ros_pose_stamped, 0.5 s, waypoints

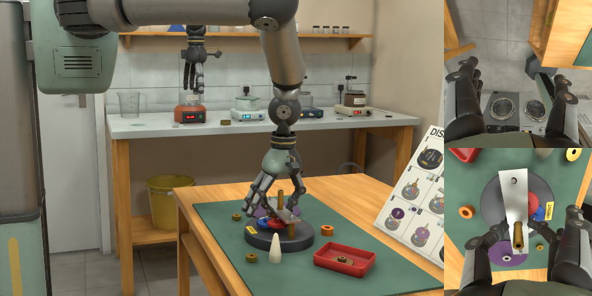R 495 -216 937, -2 -2 -100, -100 1 2, 30, tips 0 -24 144, 23 85 142, 0 23 146, -23 80 145. L 441 429 1166, 0 0 -100, 0 -100 0, 126, tips 0 76 145, 23 -74 147, 0 -74 147, -23 -74 147. Base. Camera 59 -1200 1320, 28 94 -22, 96 -28 1
right_pose: {position: {x: 0.4947, y: -0.2161, z: 0.9366}, orientation: {x: 0.703, y: -0.711, z: -0.001, w: 0.013}}
right_gripper: {position: 0.0300}
right_thumb: {thumb_x: 0.0000, thumb_y: -0.0245, thumb_z: 0.1445}
right_index: {index_x: 0.0230, index_y: 0.0849, index_z: 0.1424}
right_middle: {middle_x: 0.0000, middle_y: 0.0232, middle_z: 0.1462}
right_ring: {ring_x: -0.0230, ring_y: 0.0804, ring_z: 0.1446}
left_pose: {position: {x: 0.4408, y: 0.4292, z: 1.1656}, orientation: {x: 1.000, y: 0.000, z: -0.001, w: 0.001}}
left_gripper: {position: 0.1261}
left_thumb: {thumb_x: 0.0000, thumb_y: 0.0757, thumb_z: 0.1449}
left_index: {index_x: 0.0230, index_y: -0.0741, index_z: 0.1465}
left_middle: {middle_x: 0.0000, middle_y: -0.0741, middle_z: 0.1465}
left_ring: {ring_x: -0.0230, ring_y: -0.0741, ring_z: 0.1465}
base: {forward: 0.0000, left: 0.0000, turn_left: 0.000}

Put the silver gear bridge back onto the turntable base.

right_pose: {position: {x: 0.4945, y: -0.2157, z: 0.9367}, orientation: {x: 0.703, y: -0.711, z: 0.000, w: 0.012}}
right_gripper: {position: 0.0335}
right_thumb: {thumb_x: 0.0000, thumb_y: -0.0267, thumb_z: 0.1447}
right_index: {index_x: 0.0230, index_y: 0.0848, index_z: 0.1425}
right_middle: {middle_x: 0.0000, middle_y: 0.0248, middle_z: 0.1461}
right_ring: {ring_x: -0.0230, ring_y: 0.0803, ring_z: 0.1446}
left_pose: {position: {x: 0.4407, y: 0.4293, z: 1.1652}, orientation: {x: 1.000, y: 0.000, z: 0.000, w: 0.000}}
